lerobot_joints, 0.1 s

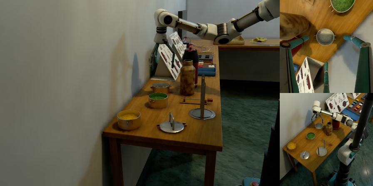R joints 52 32 -42 86 46 -109 30, 659 -308 185, 7 -12 -99, 100 3 7, 138, tips 0 -76 199, 65 38 199, -65 38 199. Torso joints 448. Camera 333 1051 523, 30 -89 -35, -95 -31 -4
{"j1.pos": 52.3, "j2.pos": 31.6, "j3.pos": -42.2, "j4.pos": 86.0, "j5.pos": 45.7, "j6.pos": -109.3, "j7.pos": 29.9, "grip.pos": 79, "thumb_x.pos": 0.0, "thumb_y.pos": -75.7, "thumb_z.pos": 199.3, "index_x.pos": 65.2, "index_y.pos": 37.7, "index_z.pos": 199.5, "middle_x.pos": -65.2, "middle_y.pos": 37.6, "middle_z.pos": 199.5, "t1.pos": 447.8}

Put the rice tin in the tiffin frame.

{"j1.pos": 51.2, "j2.pos": 30.5, "j3.pos": -40.5, "j4.pos": 85.6, "j5.pos": 43.7, "j6.pos": -109.7, "j7.pos": 28.9, "grip.pos": 79, "thumb_x.pos": 0.0, "thumb_y.pos": -75.0, "thumb_z.pos": 199.1, "index_x.pos": 65.5, "index_y.pos": 37.8, "index_z.pos": 199.5, "middle_x.pos": -65.5, "middle_y.pos": 37.7, "middle_z.pos": 199.5, "t1.pos": 424.1}
